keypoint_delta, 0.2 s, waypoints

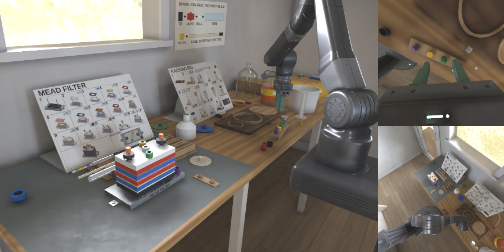R 432 399 1312, 0 100 0, -2 0 100, 50. Base. Camera 522, 1 36 93, 100 -3 0

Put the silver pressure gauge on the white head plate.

R535518536501501501502500501 B500500500
